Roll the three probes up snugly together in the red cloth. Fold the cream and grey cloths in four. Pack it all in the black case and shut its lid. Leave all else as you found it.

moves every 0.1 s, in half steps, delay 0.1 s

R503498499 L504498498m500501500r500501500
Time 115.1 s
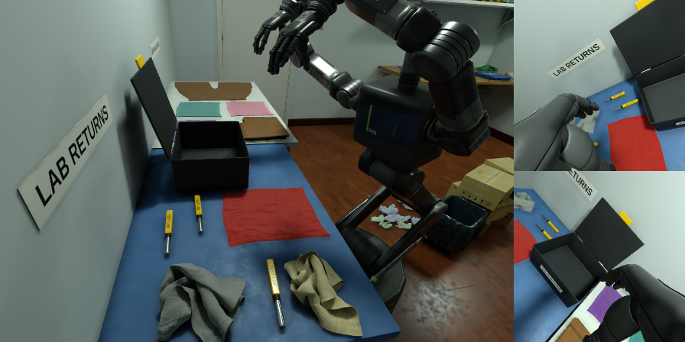C532 R517535529500600500412500453096t515488623i521606624m504606625r487607622l472604602e555545588 L524533442500600500588500547096t515512623i521394624m504394625r487393622l472396602e603515406

L511502474500502500500t500496501i500502501r500503500l500502501
L521510433500506500500t500485503i500507502m500504500r500505500l500504502
R504496498 L528516398500508500500t500496501i500504501m500505500l500503502
L531520386502508501500t500491501i500503501m500503500r500505500l500503502e543522404
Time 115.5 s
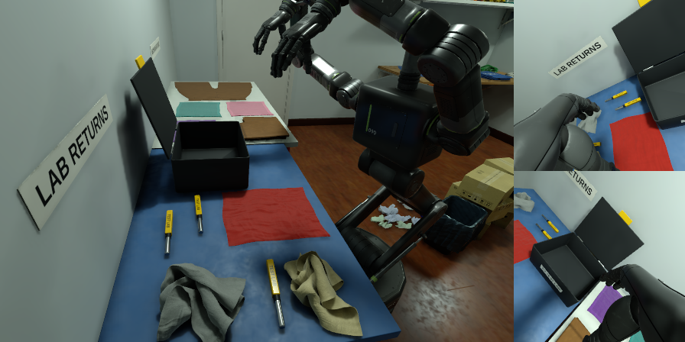C532 R517535529500600500412500453096t515488623i521606624m504606625r487607622l472604602e555545589 L526535435500600500589500545091t515503625i521399626m504397625r488397622l472399604e604516401

L531520388502508501500t500482501i500507502m500505501
L531520393500510500500t500501500i500502500m500501500r500503500l500501500
L530518395498510499500t500494501i500506501m500504500r500503500l500503501
L531518393498510499500t500508498i500494498m500501499
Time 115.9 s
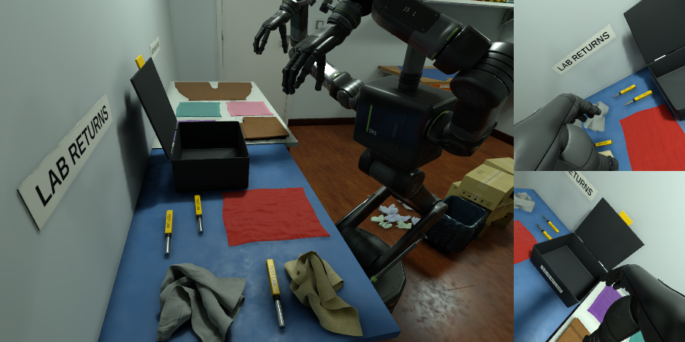C532 R517535528500600500412500453096t515488623i521606624m504606625r487607622l472604602e555545588 L532539413500600500592500540079t515496626i521405627m504401626r488402622l472402606e613521383

L530518390500508500500i500498498m500505500r500504500l500502501e552532436
L531518388500508500500t500505498i500500497m500505500r500504500
L532518391500508500500t500499499i500504498m500505500r500505500l500501501
L532520391500510500500t500496500i500500499m500505500r500504500l500502501
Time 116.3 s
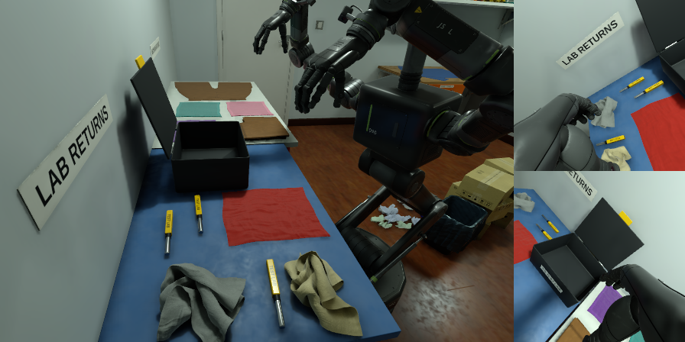C532 R517535528500600500412500453096t515488623i521606624m504606625r487607622l472604602e556545589 L537543392500600500594500534078t515500624i521407626m504406625r488406622l473406607e623528370

L529520392500510500500t500495500i500504500m500505500r500505500l500504501
L529518392500508500500t500495500m500501500r500505500e545536464
L529518392500508500500t500484500i500510500m500503500r500505500l500504501e543530470
L532520391500508500500t500496500i500503500m500505500e537530473
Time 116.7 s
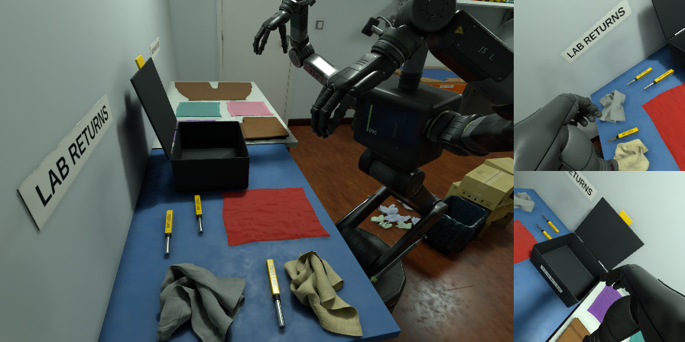C532 R517535528500600500412500453096t515488623i521606624m504606625r487607622l472604602e556545589 L542547371500600500596500528068t515494624i521412625m504410625r488413621l473411609e631536361

L532518391500510500500t500497500i500505500r500504500l500504500e532528477
L530518390499510502500i500503500m500505500l500504500
L529518392499508502500t500497500i500505500m500505500r500505500l500504500
L529520392500508500500t500499500i500501500m500502500l500503500
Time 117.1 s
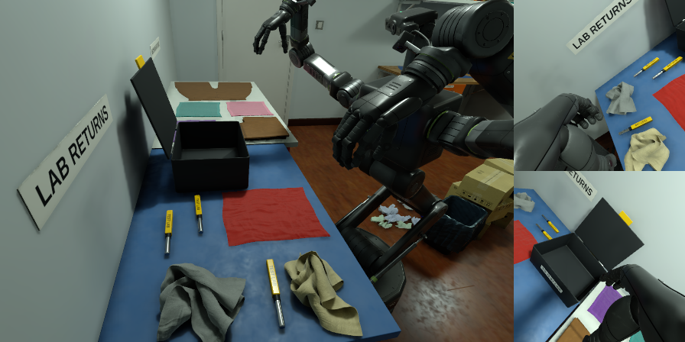C532 R517535528500600500412500453096t515488623i521606624m504606625r487607622l472604602e556545589 L548551349500600500598500522056t515488624i521418625m504417625r488417621l473416609e638542356

L525514419500506500500t501488499i500507500m500503500
L514506457t500499500i500501500
Lt500490498i500507499m500504499
Lt499505500i500498500m500501500
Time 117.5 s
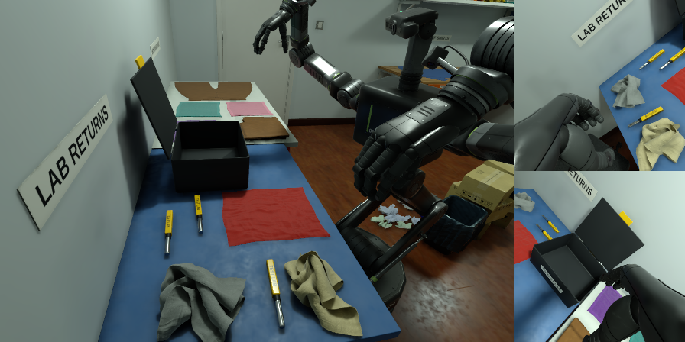C532 R517535528500600500412500453096t515488623i521606624m504606625r487607622l472604602e556545589 L551554335500600501598500519046t516482624i521422625m504420625r488420622l473418609e640545354

hold
hold
hold
hold
L503496502
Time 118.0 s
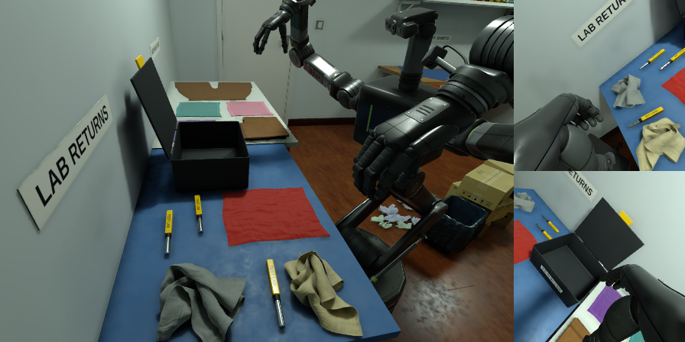C532 R517535528500600500412500453096t515488623i521606624m504606625r487607622l472604602e556545589 L551554336500600500598500519050t515486624i521421625m504421625r488420622l473418609e640545354

hold
hold
hold
L486528508500502500500t501498500i500501500r500501500l500501500
L469560514t500499500r500502500l500502500e494522494
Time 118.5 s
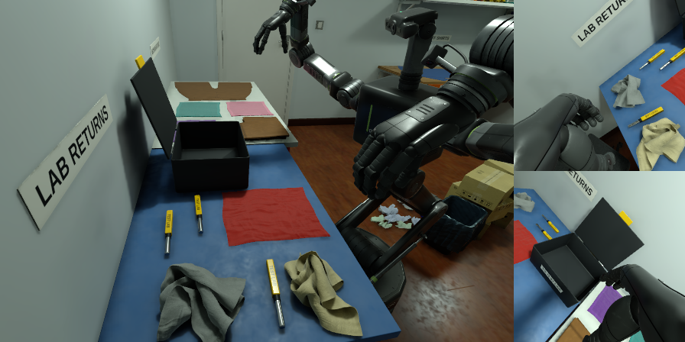C532 R517535528500600500412500453096t515488623i521606624m504606625r487607622l472604602e556545589 L551554336500600500598500519050t515486624i521421625m504421625r488420622l473418609e640545354

L457584518500502500500t501494500i500503500m500502500e491530492
L457582518500502500500t500498500i500502500r500502500e490530494
L458582519500504500500t500495500i500503500l500501500e484530495
L458580519t500489498i500506499m500503499r500502500l500502500
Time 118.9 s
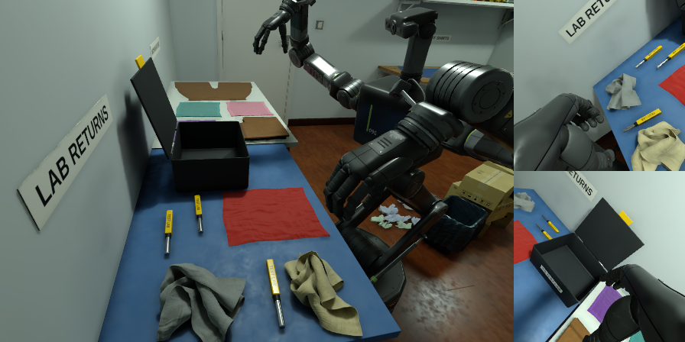C532 R517535528500600500412500453096t515488623i521606624m504606625r487607622l472604602e556545589 L544567339500600500598500517045t515482624i521423625m504422625r488422622l473420609e638550353

L458580519t500499500i500502500m500501500
L456580520499502502500m500502500
L456582520499504502500t500506501l500501500
L457582518t500502500m500502500r500502500l500501500
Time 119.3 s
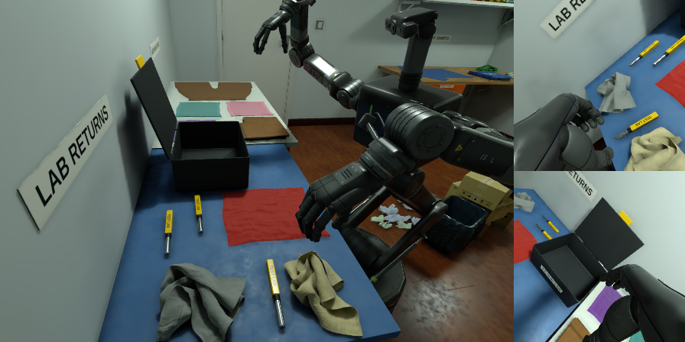C532 R517535528500600500412500453096t515488623i521606624m504606625r487607622l472604602e556545589 L534586343500600500599500515039t515479624i521426625m504425625r488424622l473422609e634556353

L457580518l500501500e468528507
L458580519500502500500t500499500i500501500m500501500l500502500e464526509
L457580521t500495500i500503500e461528512
L457582518500504500500t500499500i500502500m500502500r500502500l500502500e460534513
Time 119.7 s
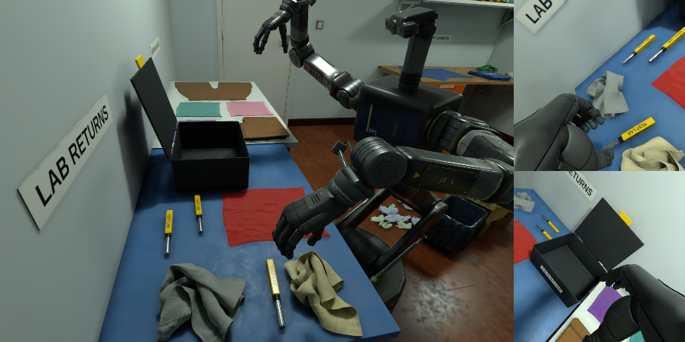C532 R517535528500600500412500453096t515488623i521606624m504606625r487607622l472604602e556545589 L525602347501600500599499513039t515480624i521426625m504426625r488426622l473424609e627562354

L457582518t500496500i500503500e460536516
L460576516t500501500i501500500e462536517
L475548511i500499500e474522512
Li500499500
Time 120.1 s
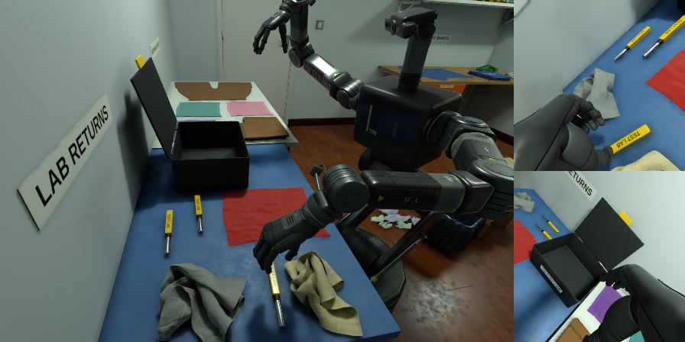C532 R517535528500600500412500453096t515488623i521606624m504606625r487607622l472604602e556545589 L516617350501600500599499512034t515478624i521429625m504428625r488427622l473425609e619569357

hold
hold
hold
hold
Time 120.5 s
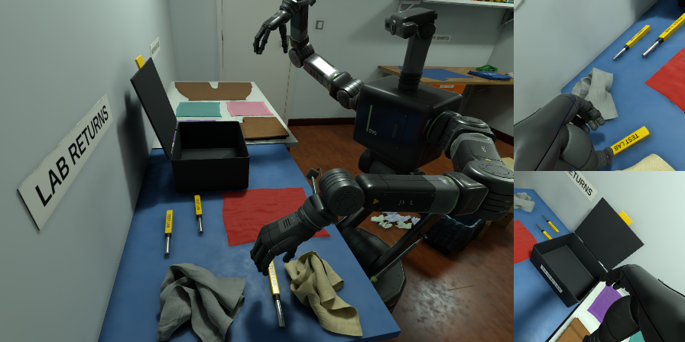C532 R517535529500600500412500453096t515488623i521606624m504606625r487607622l472604602e556545589 L516619351500600500599500512036t515479624i521428625m504428625r488427622l473425609e618570358

L503520499
L504542500
L504558500500502500500
L503556499
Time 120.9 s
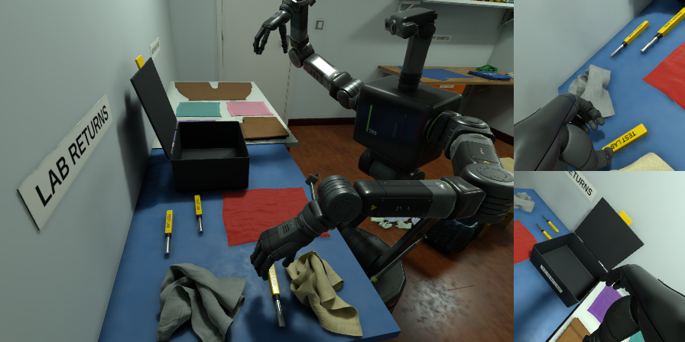C532 R517535529500600500412500453096t515488623i521606624m504606625r487607622l472604602e556545589 L516624351500600500599500512036t515479624i521428625m504428625r488427622l473425609e618572358

L504556500
L504552500501500503500
L504532500
L503512499
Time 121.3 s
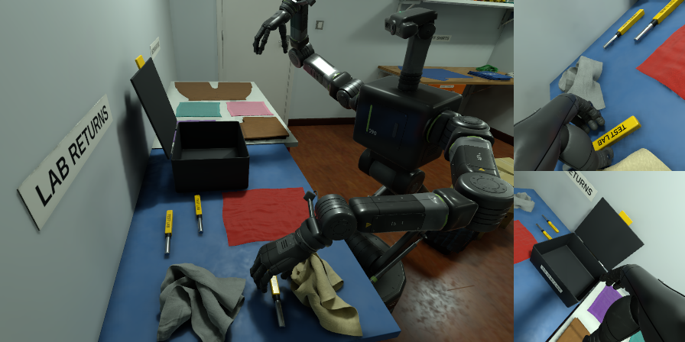C532 R517535529500600500412500453096t515488623i521606624m504606625r487607622l472604602e556545589 L516635351500600500599500511036t515479624i521428625m504428625r488427622l473425609e618578358

L502498501500500500500
L502498501
hold
hold
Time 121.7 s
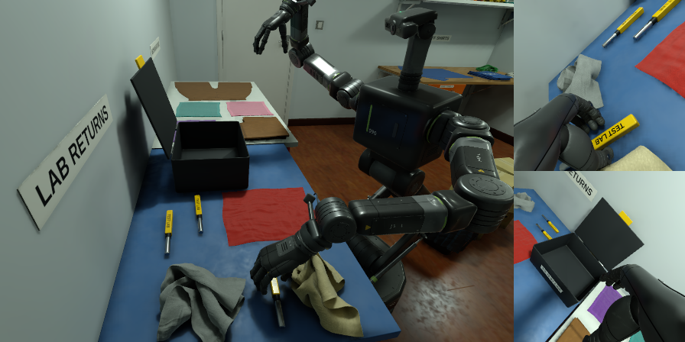C532 R517535529500600500412500453096t515488623i521606624m504606625r487607622l472604602e556545589 L516636351500600500599500511036t515479624i521428625m504428625r488427622l473425609e618579358

hold
L503500499
L503502499
L503504499
L501504498
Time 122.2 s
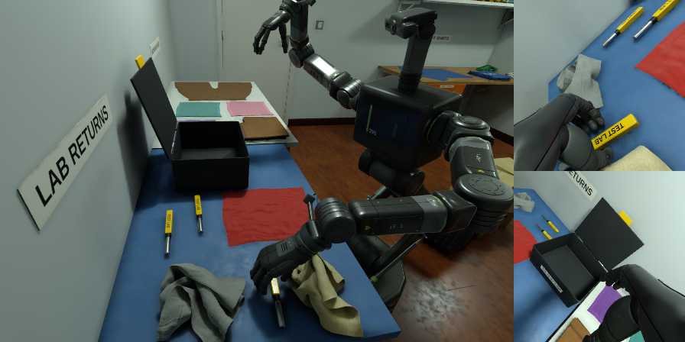C532 R517535529500600500412500453096t515488623i521606624m504606625r487607622l472604602e556545589 L516636351500600500599500511036t515479624i521428625m504428625r488427622l473425609e618579358

L500504500
L502502501
L503502499
L503502499
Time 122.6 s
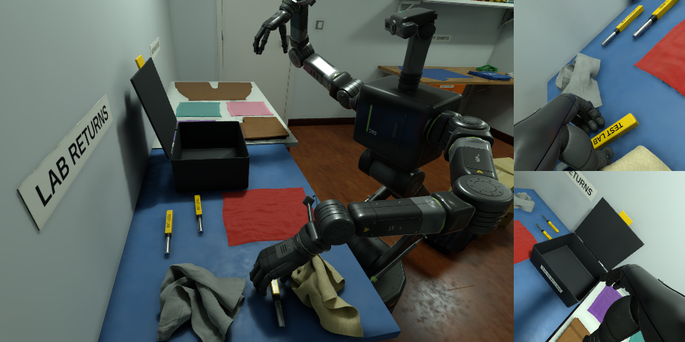C532 R517535528500600500412500453096t515488623i521606624m504606625r487607622l472604602e556545589 L516637351500600500599500511036t515479624i521428625m504428625r488427622l473425609e618579358

L503504499
L502502501
L503504499
hold
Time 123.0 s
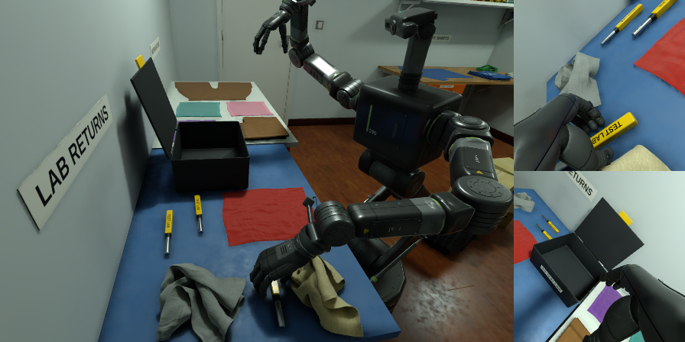C532 R517535529500600500412500453096t515488623i521606624m504606625r487607622l472604602e556545589 L516638351500600500599500511036t515479624i521428625m504428625r488427622l473425609e618580358

L503504499
L503506499
L503498499
hold
Lt500500501
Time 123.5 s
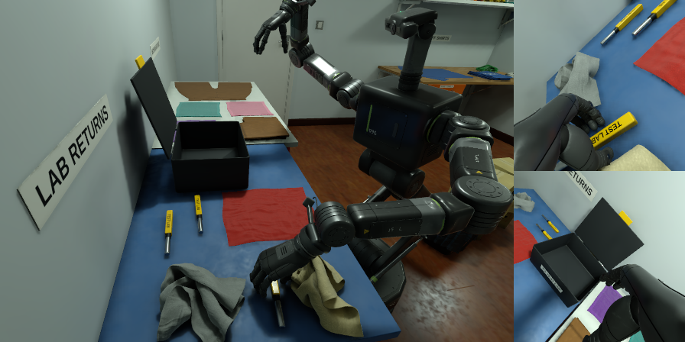C532 R517535529500600500412500453096t515488623i521606624m504606625r487607622l472604602e556545589 L516638351500600500599500511036t515479624i521428625m504428625r488427622l473425609e618580358

hold
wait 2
Lt500497500i500502500m500502500r500502500l500502500
Lt500497499i500501500m499500500r500506500l500506500
Lt500490498i500505499m500502500l500506500
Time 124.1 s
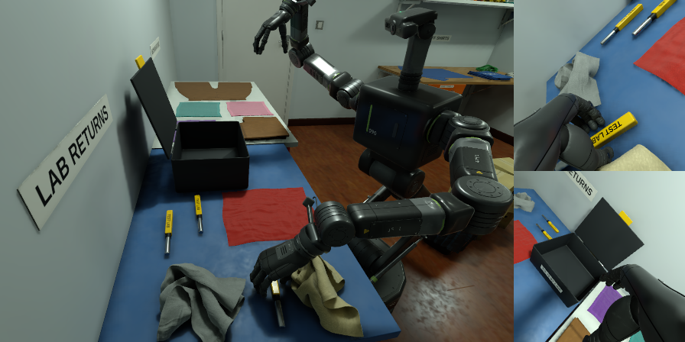C532 R517535529500600500412500453096t515488623i521606624m504606625r487607622l472604602e556545589 L516638351500600500599500511035t515478625i521428625m504428625r488428622l473426609e618580358

Lt501483496i500508498m500504499r500504500
L502496501t502480494i500511497m500505498l500502500
Lm500505499r500498500l500498500
Lt500497499i500504499m500502500r500503500l500503500
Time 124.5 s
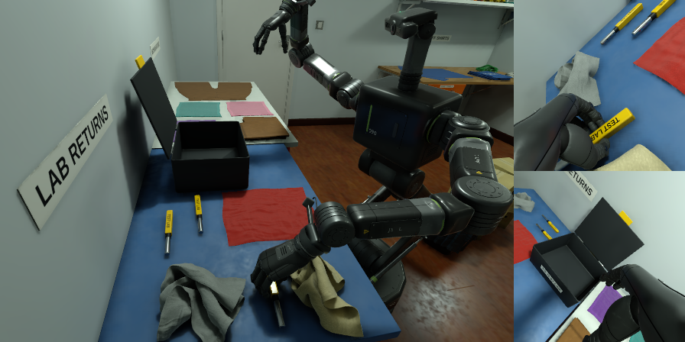C532 R517535528500600500412500453096t515488623i521606624m504606625r487607622l472604602e556545589 L516638351500600500599500511018t516465622i521435624m504432624r488434622l472431609e618580358

Lt499507502i500500501m500499501
Lt500502501i499503500
L501496498t501492498i499506499m500501500r499500500
Lt502484495i500509498m500505499r500499500l500499500
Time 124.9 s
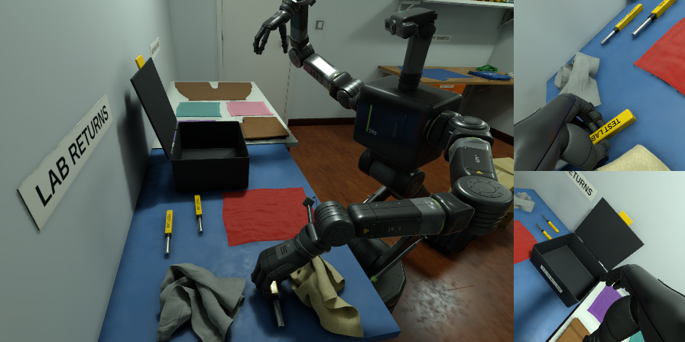C532 R517535529500600500412500453096t515488623i521606624m504606625r487607622l472604602e556545589 L516638351500600500599500511019t515467623i521435625m504433624r488436622l472434609e618580358

Li500508498r500501500l500501500
Li500511497m500504499r500505499l500503500
Lt501487496m500504499r500504499
Lr500504499
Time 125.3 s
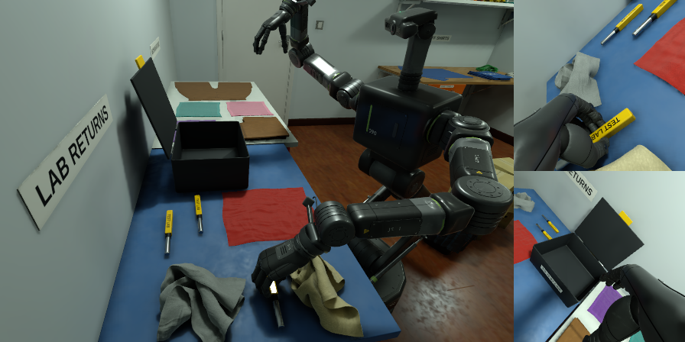C532 R517535528500600500412500453096t515488623i521606624m504606625r487607622l472604602e556545589 L516638351500600500599500511014t516464622i521435625m504435624r487436622l472435609e618580358

Lt500486495i499511497
Lt501485495m500504499l500501500
hold
hold
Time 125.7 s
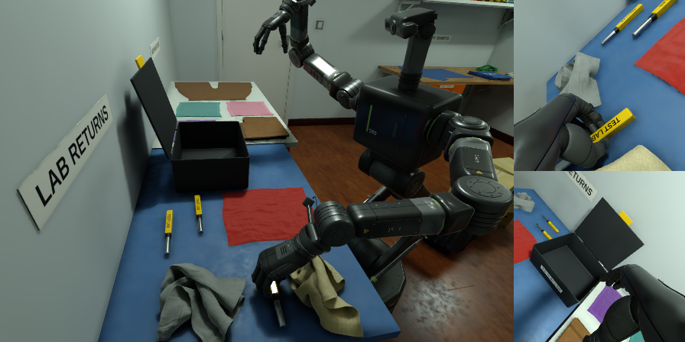C532 R517535529500600500412500453096t515488623i521606624m504606625r487607622l472604602e556545589 L516638351500600500599500511013t516464623i520436625m504436624r487437622l472437609e618580358

Lt500484494i500512496l500501500
hold
hold
L503480499
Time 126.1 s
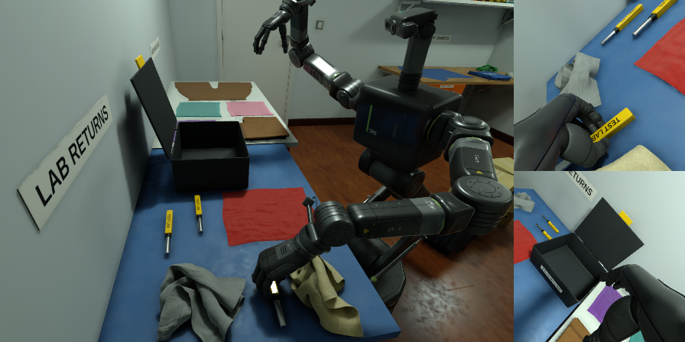C532 R517535529500600500412500453096t515488623i521606624m504606625r487607622l472604602e556545589 L516638351500600500599500511013t516464623i521436625m504436624r487438622l472438609e618580358

L503462499
L503448499
L502448504
L499444513500496500500
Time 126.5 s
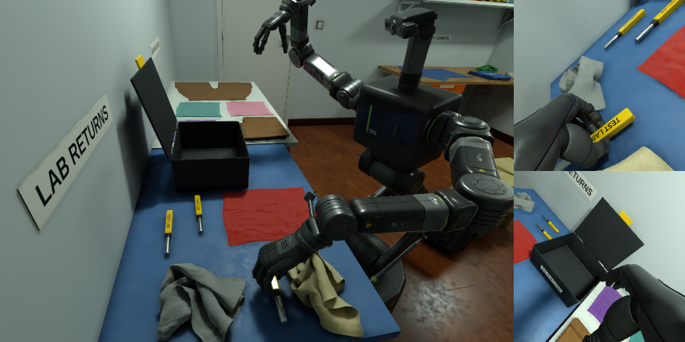C532 R517535528500600500412500453096t515488623i521606624m504606625r487607622l472604602e556545589 L516633351500600500599500511013t516464623i521436625m504436624r487438622l472439609e618578357

L494440522498494499500
L493440528498492499500
L492440530501494498500e489464507
L494438529501492498500
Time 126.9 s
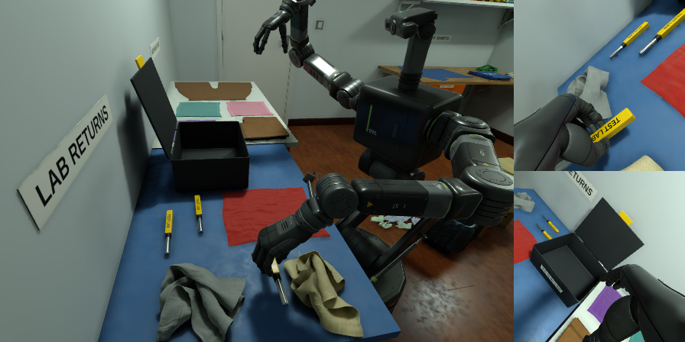C532 R517535528500600500412500453096t515488623i521606624m504606625r487607622l472604602e556545589 L515622354500600499599500515013t516464623i521436625m504436624r487438622l472439609e618573358

L494440526500494500500
L498460520
L500482507500498500500
hold
